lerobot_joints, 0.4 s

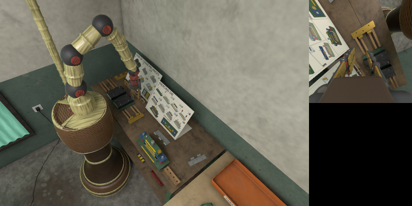R joints -11 10 40 112 -3 18 118, 434 73 1017, 0 -2 -100, -97 24 -1, 40. Torso joints 415. Base. Camera 113 -937 2173, 29 58 -76, 91 -41 3
{"j1.pos": -10.8, "j2.pos": 10.5, "j3.pos": 39.8, "j4.pos": 111.9, "j5.pos": -2.9, "j6.pos": 17.5, "j7.pos": 117.7, "grip.pos": 30, "t1.pos": 414.8, "forward.pos": 0.0, "left.pos": 0.0, "turn_left.pos": 0.0}

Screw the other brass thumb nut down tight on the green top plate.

{"j1.pos": -26.6, "j2.pos": 15.4, "j3.pos": 38.1, "j4.pos": 105.3, "j5.pos": -0.3, "j6.pos": 20.9, "j7.pos": 118.2, "grip.pos": 30, "t1.pos": 414.8, "forward.pos": 0.0, "left.pos": -0.2, "turn_left.pos": 0.0}
